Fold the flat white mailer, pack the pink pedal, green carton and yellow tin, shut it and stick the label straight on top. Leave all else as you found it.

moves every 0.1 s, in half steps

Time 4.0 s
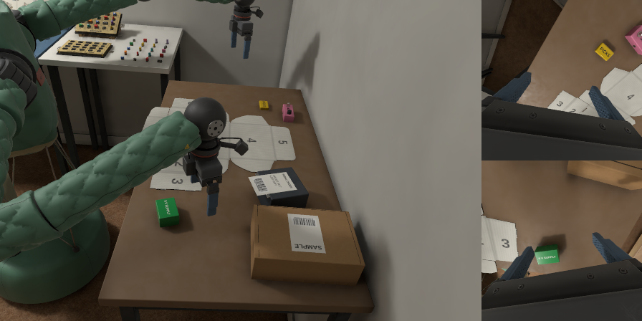C537 R492651411500600500540500408110e387636353 L514631603500600500540500408110e405591668

R498496501 L496496502
B498499495
B494497483
B488495467
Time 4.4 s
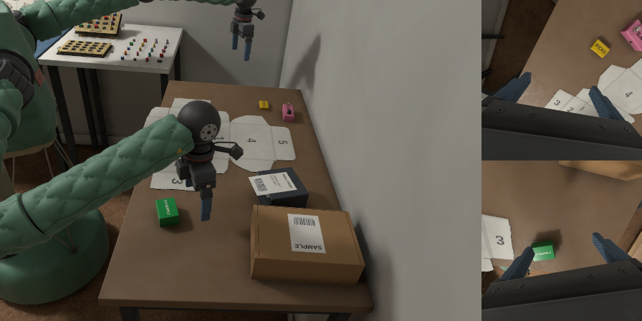C537 R487650403500600500537500407110e383636350 L515632595500600500537500407110e407591665

L495494494 B481493451
B477491441
B475490435
B473490431
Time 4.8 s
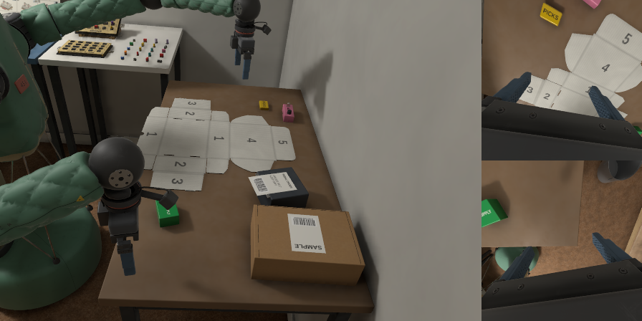C537 R453651365500600500520500402110e345636334 L515631548500600500520500402110e421591640

B474490432
B478491442
B482493452
B488495468
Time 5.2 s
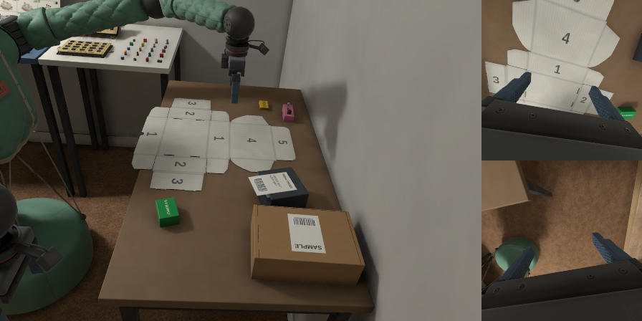C537 R418651337500600500504500400110e303635323 L508631509500600501504501400110e430591611

B495498484
hold
hold
hold
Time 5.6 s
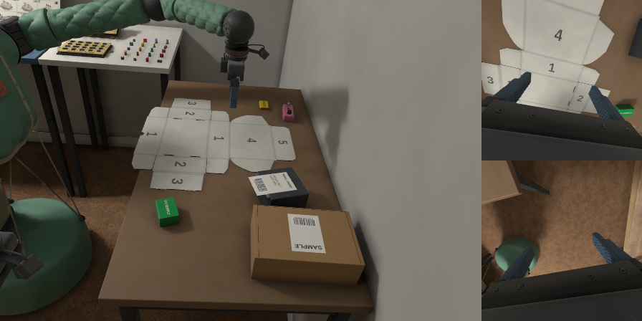C537 R416650335500600500502500400110e296635322 L508632506500600500502500400110e432592606

hold
hold
hold
hold
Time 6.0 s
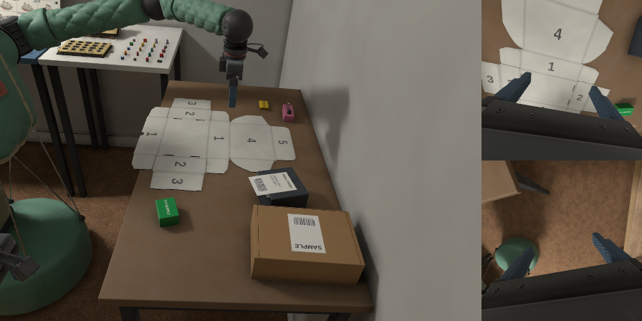C537 R415651335500600500502500400110e296636322 L507631505500600500502500400110e432591606

hold
hold
hold
hold
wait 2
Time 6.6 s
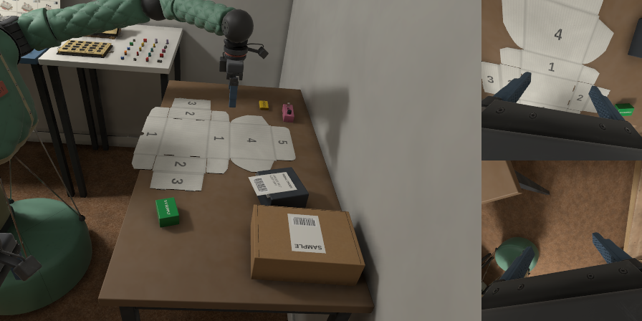C537 R415651335500600500502500400110e296636322 L508631505500600500502500400110e432591606

R500498504
hold
R500498504
R498498505502500499500
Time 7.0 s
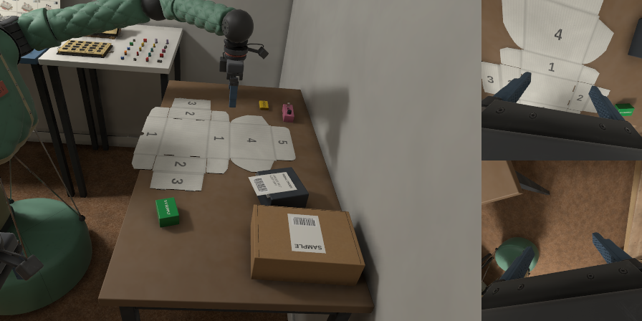C537 R416651335500600500502500400110e296635322 L508631505500600500502500400110e432591606

R498500505
R500500504e511504500
R501500506e515506500
R501498506502502499500
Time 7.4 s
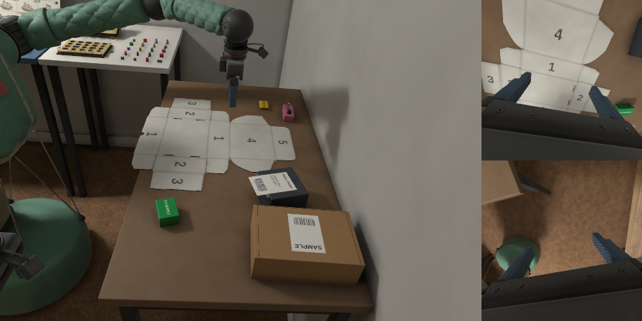C537 R416652336500600501502501400110e297637322 L508631505500600500502500400110e432591606

R501500508
R501502508502500499500
R501502508502500499500e515502500
R500502509e511508500
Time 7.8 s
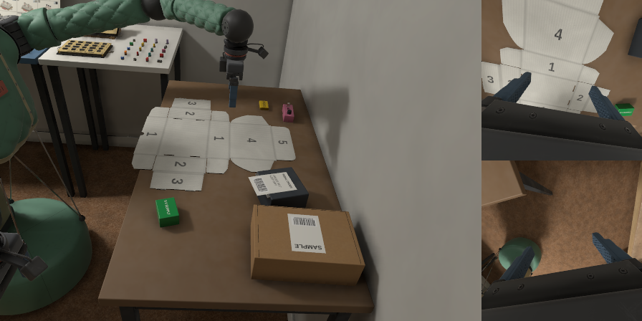C537 R417653338501600503501503400110e297638322 L508631505500600500502500400110e432591606

R502500510502500499500e513502499
R503502512503500501500e513502499
R503502512503500501500e513502499
R503502512504502498500e511500500
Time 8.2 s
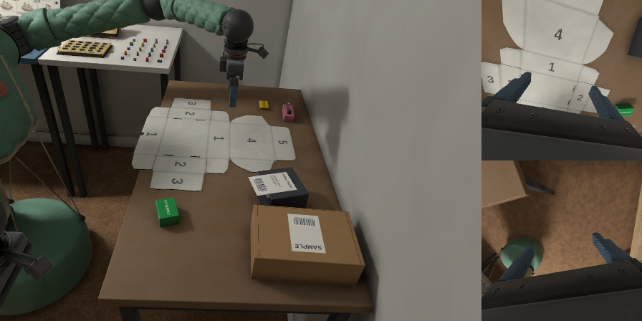C537 R417654340500600504501504400110e299640322 L508631505500600500502500400110e432591606

R503502512e511504500
R504502514502500499500e515502500
R505504515502500499500e515504500
R505502515504500498500e515502500
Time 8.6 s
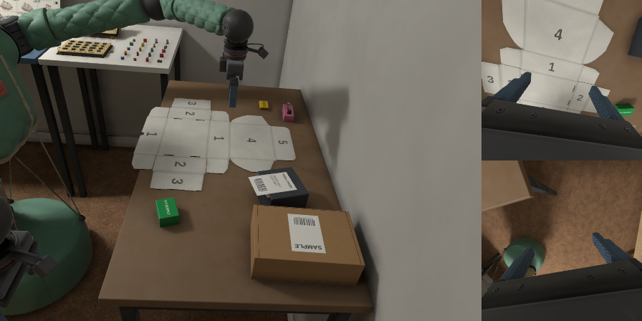C537 R419656342501600506501506400110e300642322 L508631505500600500502500400110e432591606

R505502515504500500500e513502499
R506502517e517500499
R507502516502500499500e520502500
R507502516504500498500e515502500
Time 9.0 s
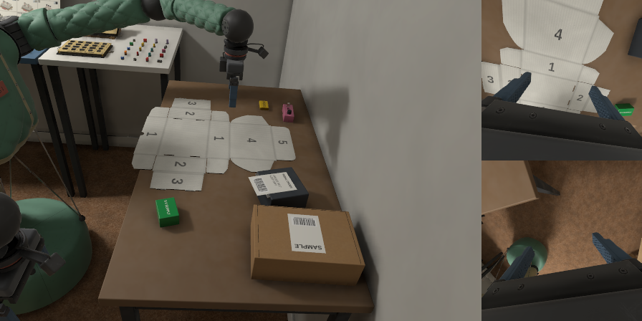C537 R420657345501600508501508400110e302644322 L508631505500600500502500400110e432591606

R506504519e515502500
R506504519504500498500e515500500
R509502520504500498500e520500500
R507502521504500500500e520502500
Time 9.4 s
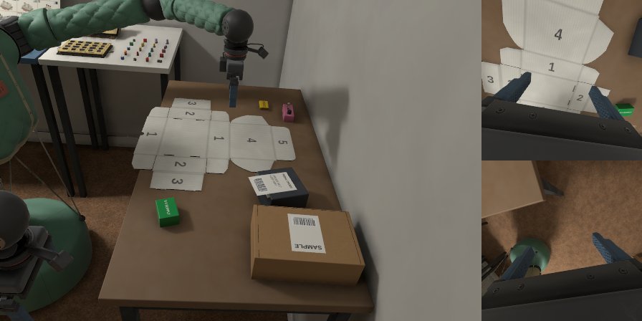C537 R422658349502599511501511401110e304646323 L508631505500600500502500400110e432591606

R508502523e520502500
R510502522504500498500e520498500
R510500522504500498500e520498500
R508502523504500500500e520500500
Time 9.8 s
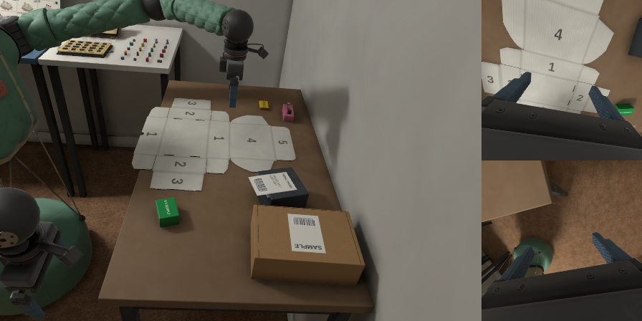C537 R425659353502599514501514401110e307649323 L508631505500600500502500400110e432591606

R509500525e524496500
R511500526502500499500e524496500
R511498526504500498500e520498500
R510500526504498498500e522498501
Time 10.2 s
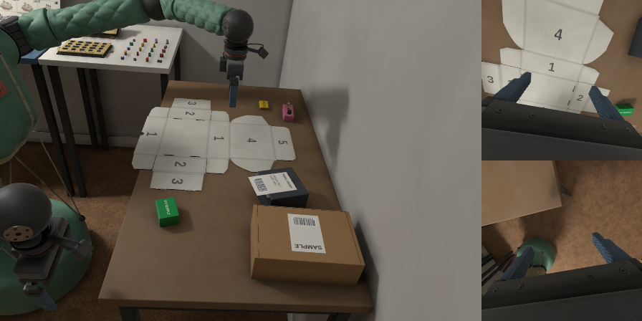C537 R428660359502599516501516401110e311650324 L508631505500600500502500400110e432591606

R510498526504498500500e524494500
R510498528e524494500
R512498527502500499500e524494500
R511496530502498499500e524492500
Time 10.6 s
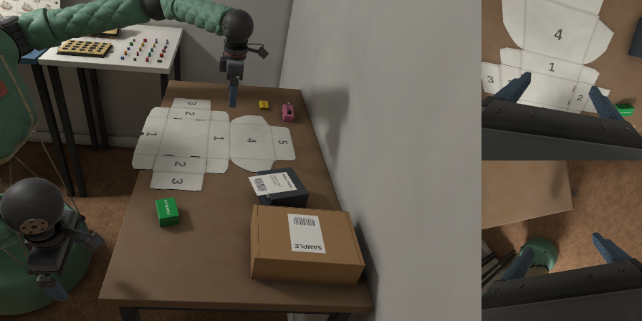C537 R430661363502598518502518402110e315652324 L508631505500600500502500400110e432591606

R511494530504498498500e524492500
R510494528e524490500
R510496528503500501500e524492500
R509494531503498501500e527490501
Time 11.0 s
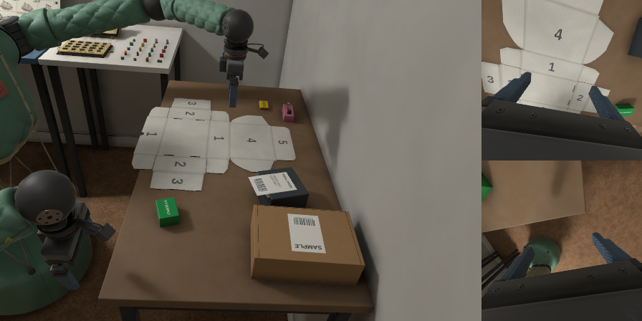C537 R434660370501598520502520402110e320652324 L508631505500600500502500400110e432591606

R509494531e527490501
R509492529502498499500e525494502
R511490530e528498503
R509490529e528498503
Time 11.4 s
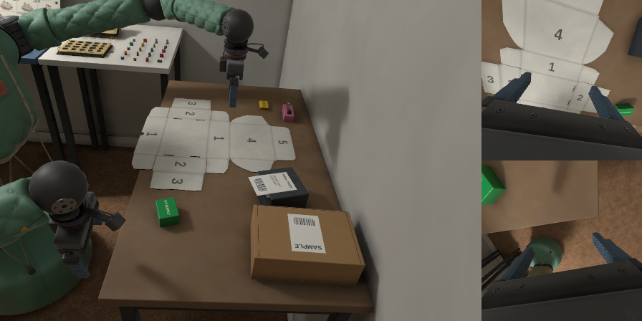C537 R437659376501598521504521402110e324651325 L508631505500600500502500400110e432591606

R509492529502498499500e528498503
R509490529e528502505
R509488529e531502506
R509490529e532508508
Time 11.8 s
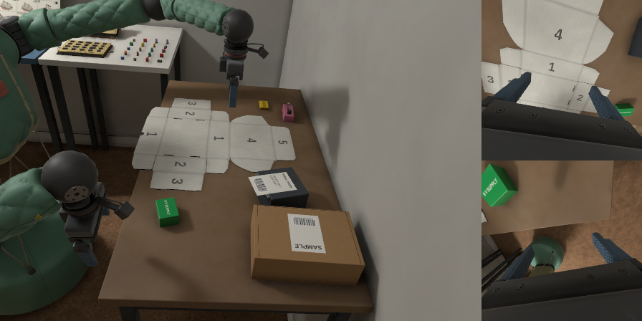C537 R439658382501598522505522403110e329648325 L508631505500600500502500400110e432591606

R508490527500498500500e532510508
R508488527e531504506
R508488527e531502506
R506486528e532506508
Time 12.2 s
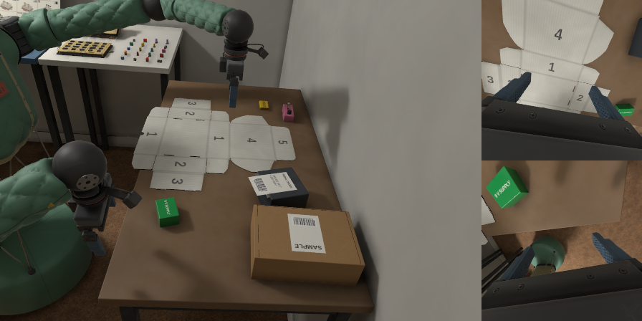C537 R441657387500598522506522403110e333646325 L508632505500600500502500400110e432591606

R506486528500498500500e532504508
R505486526e532502508
R504486524e527500506
R504486524e530502508
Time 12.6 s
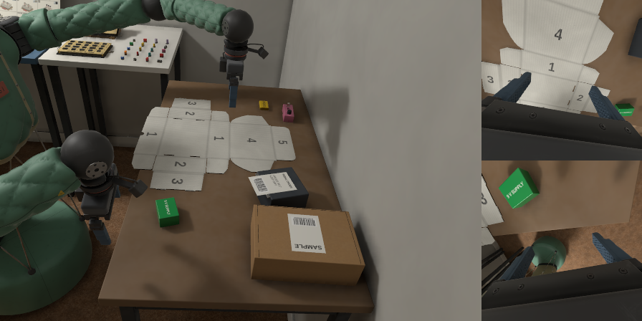C537 R443654393500598522506522403110e338644326 L508631505500600500502500400110e432591606

R504486524497498499500e533498509
R504486524e527494506
R504486523e524492505
R503486521498500501500e524494505
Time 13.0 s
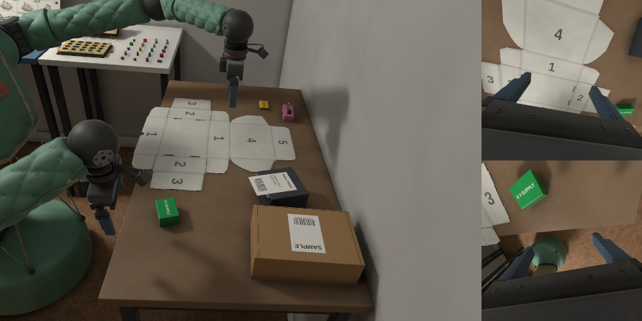C537 R444652398500598520507520402110e341642327 L508631505500600500502500400110e432591606

R503484521e530492508
R503484521498500501500e527492507
R502486519497500499500e520490504
R502486519497500499500e522490505
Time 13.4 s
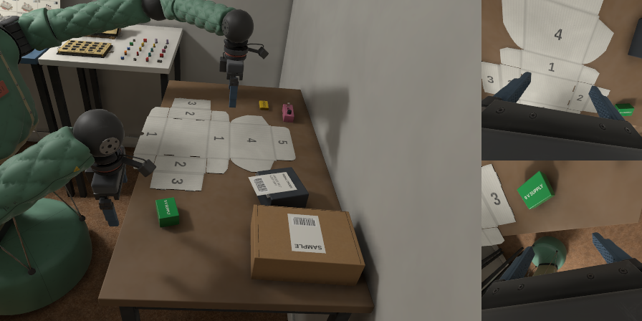C537 R445649402500598518507518402110e345638327 L508631505500600500502500400110e432591606

R501486517e520490504
R500486515498500501500e520490504
R500484515e523488507
R500484515497502499500e520488506
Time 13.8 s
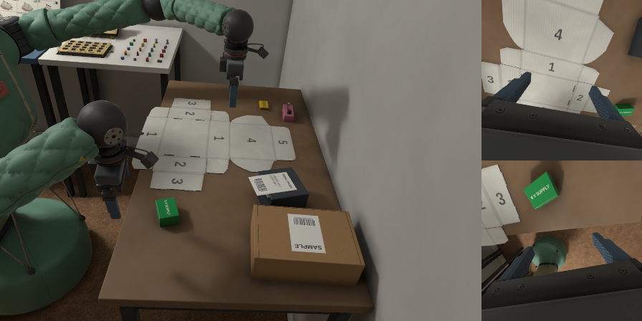C537 R445647405499598517507517402110e348635328 L508631505500600500502500400110e432591606

R498486514497502499500e515488504
R497488512497500499500e519486507
R499486512498500501500e518486505
R499486512497500499500e515488504
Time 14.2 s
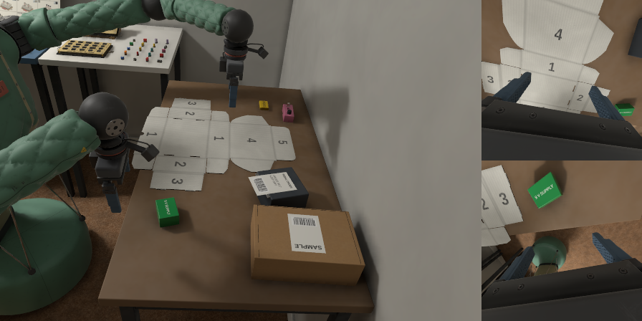C537 R445645407499599516506516401110e349631328 L508631505500600500502500400110e432591606

R499486512497502499500e515488504
R499486512496502500500e518486505
R498488510e515490504
R498488510498500501500e512488503
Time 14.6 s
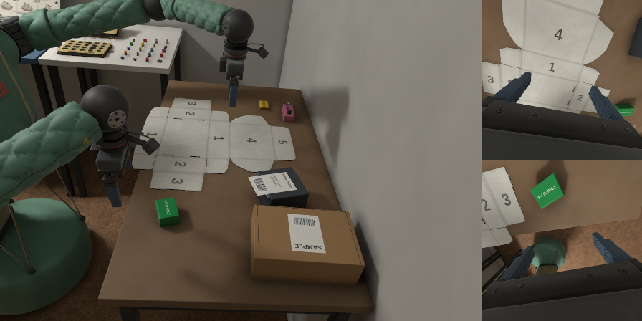C537 R446643409500599513505513401110e351627329 L508631505500600500502500400110e432591606

R497488508e512488503
R497488508497502499500e512490503
R497490508e512492503
R497490508498502501500e511488504 Le504506485
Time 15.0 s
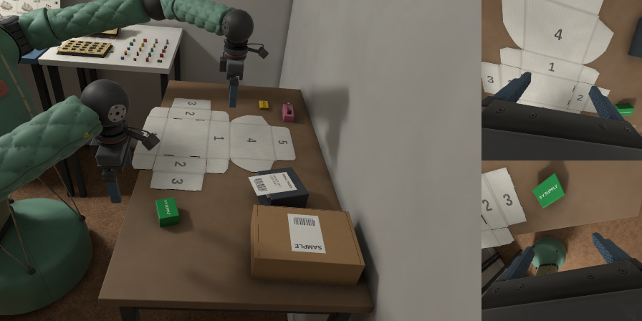C537 R445641410500599512504512401110e352624329 L508631505500600500502500400110e432591606

R496490506498502501500e511490504
R498488505e511492504
R498490505497500499500e508490503
R497490503e511488506
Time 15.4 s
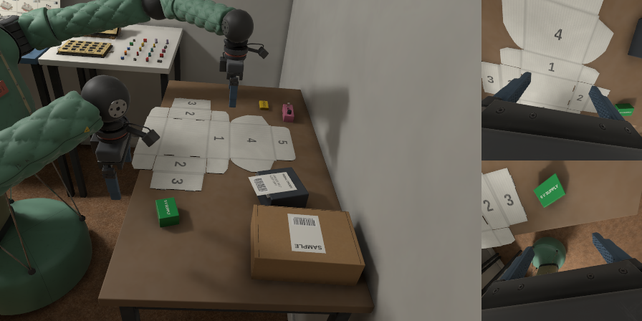C537 R445640411500599510504510401110e352621329 L508631505500600500502500400110e432590606

R495490504497502499500e508494503
R497490503e511492506
R497492503498502501500e511494504
R497492503e511496504
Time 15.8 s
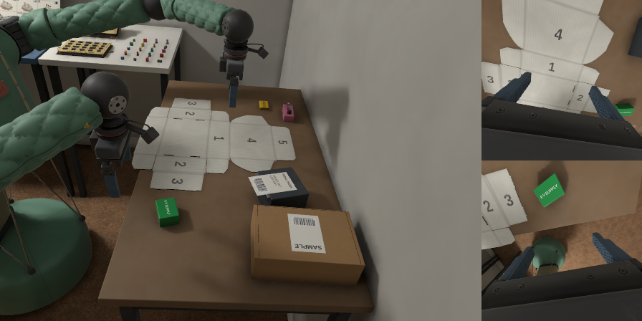C537 R445639411500600509502509400110e352619329 L508631505500600500502500400110e432591606

R497492503e508496503
R497494503e505494502
R497494503497500499500
R497492503
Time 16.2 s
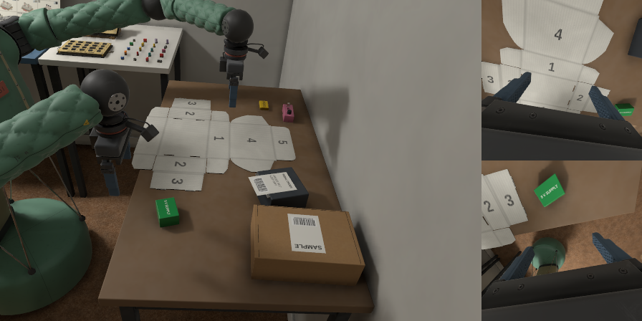C537 R445638412500600508502508400110e352617329 L508631505500600500502500400110e431590606

R496494502
R496494502500502500500
hold
Re505494502
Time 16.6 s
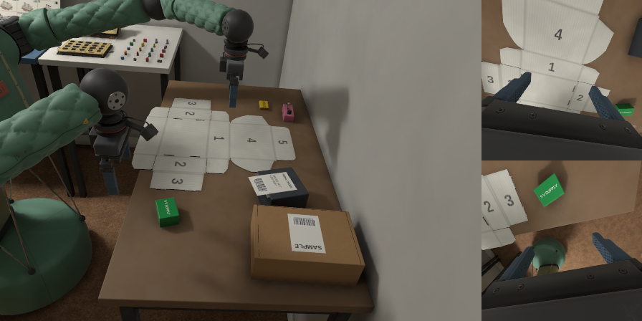C537 R445638412500600508501508400110e352617329 L508631505500600500502500400110e432591606

hold
hold
hold
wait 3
R497494503
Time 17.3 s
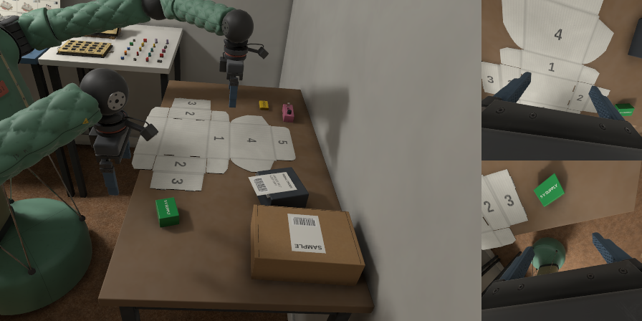C537 R445638412500600508501508400110e352616329 L508631505500600500502500400110e432590606

R495492504
hold
hold
R536506541500500500489 L490512542497500499488
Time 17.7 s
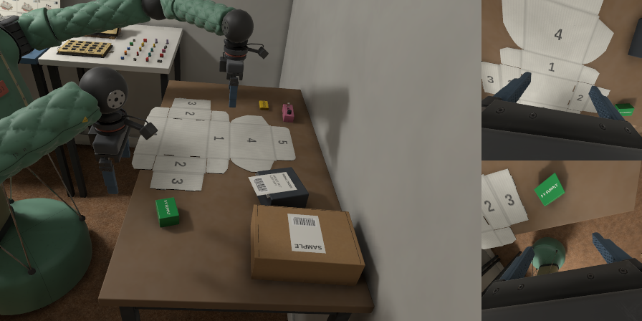C537 R445637412500600508501508400110e352616329 L507632506500600500502500400110e432590606

R573514579498500501479 L481526581497500499477
R591520604 L482534607496500500500
R591518600500500500487e618494563 L481534600496502500477e480532581
R587520592e608496565 L477530596496502500500e476528579
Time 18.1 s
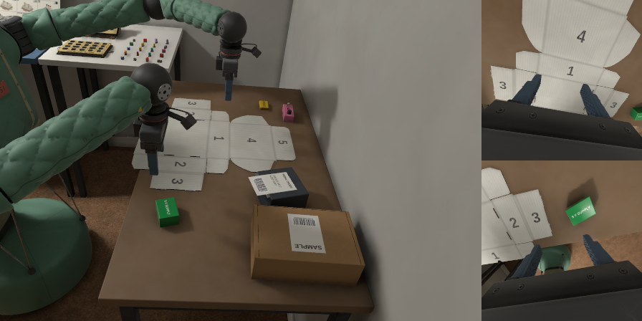C537 R464642433499600507501507400078e375615340 L504639526501600497502497400075e427596626

R584516589501502497489e607498573 L476528592496500502489e474530575
R586518595e610502580 L476530594496500502500e472532574
R589518596499500498490e606504586 L480538592496500500491
R588524594e602510590 L482544587
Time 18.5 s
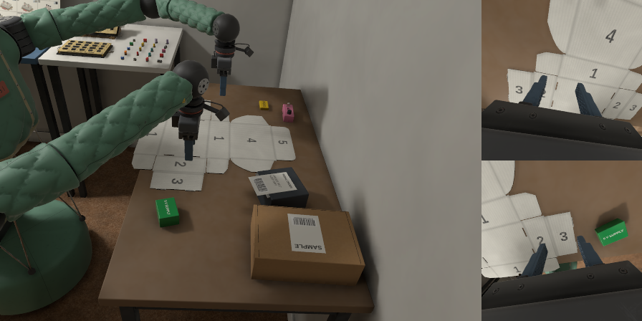C537 R483647453499600507501507400057e396614356 L499647546501600494502494400055e419601644

R582530590499500498493e589512587 L483552575498502501495
R569548576e575518578 L486560557498502501500
R555570559 L490570542
R533590534 L493578523
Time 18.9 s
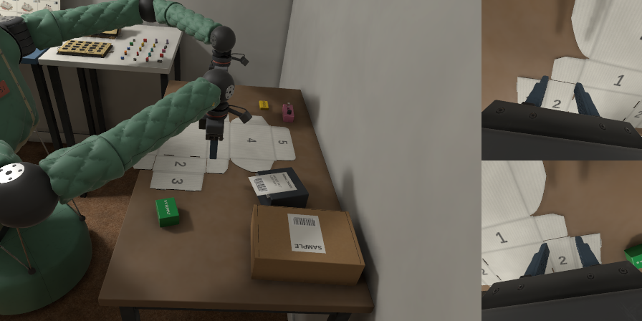C537 R497659468499600507501507400050e411617371 L497662557500600493501493400050e413608655

R509594511 L496576506
R500562500 L497548499
R497520499 L497514499
hold
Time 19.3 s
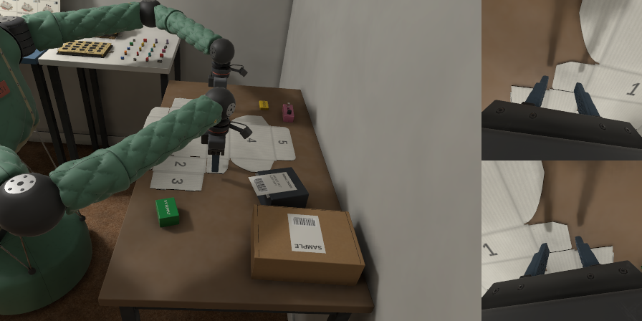C537 R498671469500600507501507400050e412623372 L497671558500600493501493400050e413614657

hold
hold
hold
R499500498 L499498498
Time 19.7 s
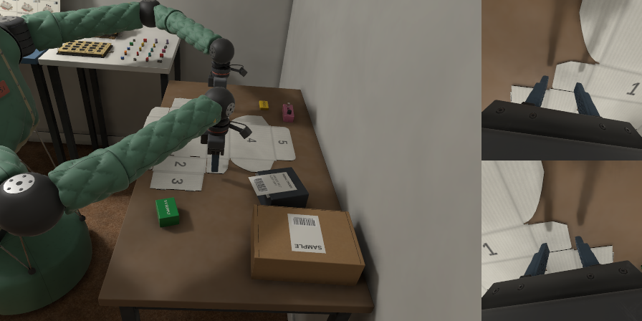C537 R498671469500600507501507400050e412623372 L497671558500600493501493400050e413614657

R498500496
R499498498
hold
R498496501 L498496501
hold
R498502501e506502508 L498502501
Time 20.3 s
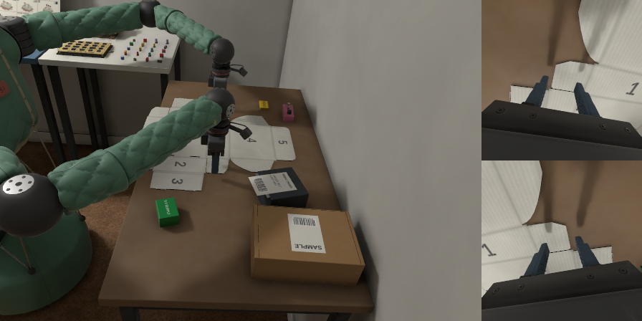C537 R498671468500600507501507400050e412624372 L497670557500600493501493400050e413614656

R498514501 L498514501
R499524503 L498524501e506514493
R499528503 L498528501
R500522509 L498522495
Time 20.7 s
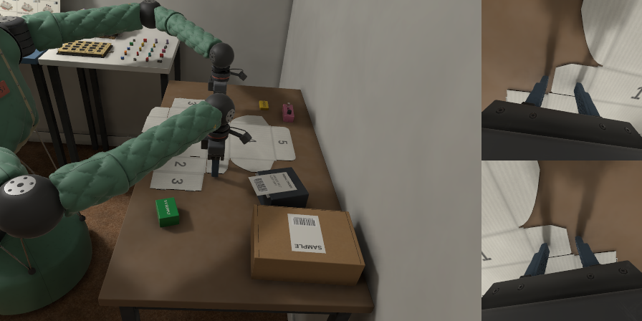C537 R498675469500600507501507400050e412625372 L497674557500600493501493400050e413616657

R497510519 L496510482
R498506525 L498502477
R498506521 L500502485
R498500516 L499496494
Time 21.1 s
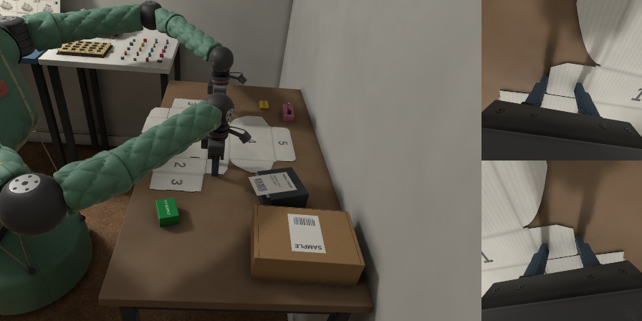C537 R498676470500600505500505400052e414625374 L497676554500600494501494400050e415616654

R498486514 L498482496
R498470516 L499466494
R496452521 L498450486
R493444529506498499500e516484521 L495444474495500498500e513484479
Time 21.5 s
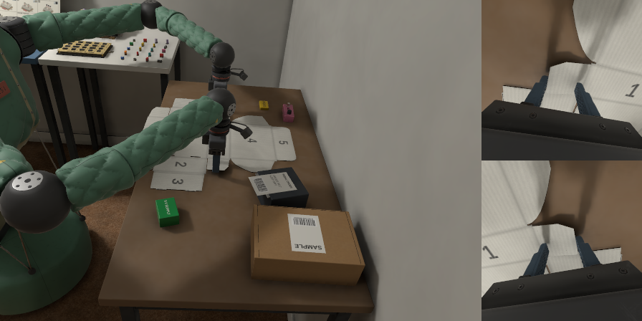C537 R499673472500600505501505400052e414623374 L497673554500600495501495400051e415614654

R495446542509498500500 L495448460491500500500e514486476
R497456556515500500494 L496458447485500500495
R498470573527500501500 L498470431472500502500
R497490587538498501481 L498490418463500501500
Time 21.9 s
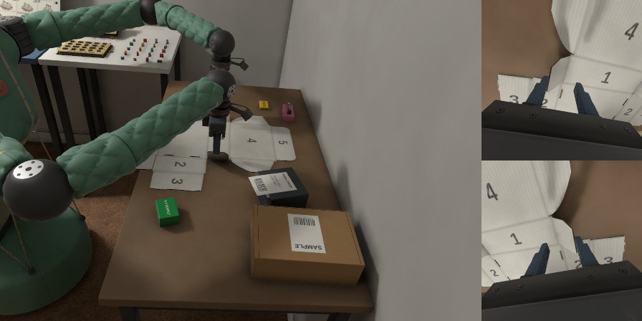C537 R498659480500599513500513401049e417620378 L497659545501599486501486401048e417610650

R496520594542498501500e512558517 L498520413459500501485
R497554582538500503500e510566513 L499550419461500502485
R497578567532500503500 L499572435466500502500
R497588547521500504500 L500582456477500502500e506574495
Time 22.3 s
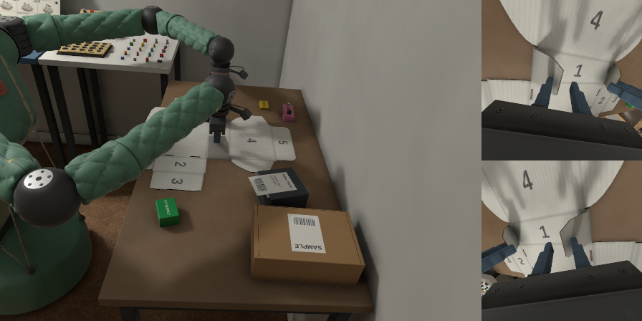C537 R498667497499593537500537407034e418631380 L497666529500593463501463407032e419623648

R496542535513500499500 L498542470
R488502512499500498500 L487504490501500497500
R489456490486500498500 L489456514514500498500
R494420472475500498500 L494418531524500500500
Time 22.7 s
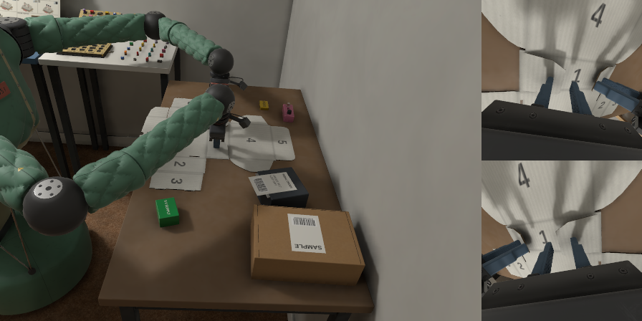C537 R498669500500593537501537407034e419631381 L497668526501593463501463407032e420622647

R494402461471500500500e513426520 L492404541529500500500e508424479
R472420453472500502500 L471422548529500500500
R438458440476500500500 L437458559524500500500
R411498433480500500500 L409496567518500501500
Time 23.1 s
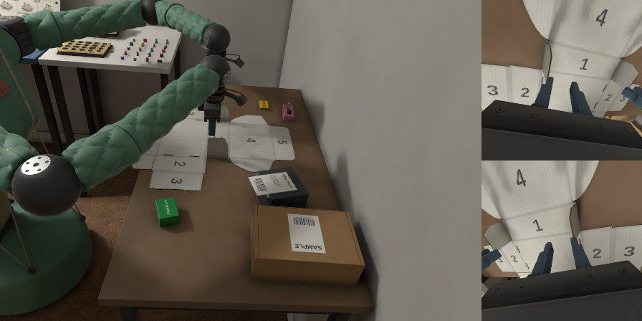C537 R491654489500598519501519402034e417618378 L490653536501598482501482402032e417608650

R399512436485500500500e453502440 L400512565513500501500e459498560
R398518443489500500505e451504441 L398520557512500501507e458502558
R391526448492500501500e447512440 L391526551509500500500e456512559
R390530455495500502512e446516443 L389532545505500502514e457516555
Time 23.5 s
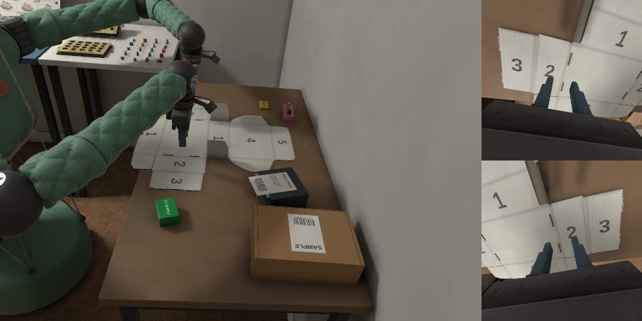C537 R470658476501600510501510400039e405618364 L469657548501599490501490401039e407608664

R388532460496498502500e445518446 L387534542503500503500e453516556
R398538467496498502504e450522452 L397538533503500501504
R416552474e459528463 L417552524503500501500
R442552482e471524474 L440554518
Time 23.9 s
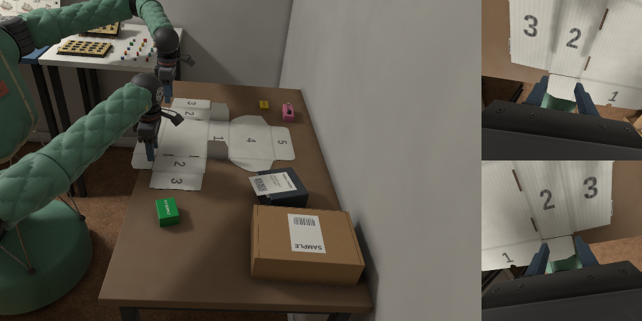C537 R451665470500600507501507400050e393622352 L449664555501600492501492400050e397611675

R473528493e489514490 L471530509
Re503506503
R498498501
hold
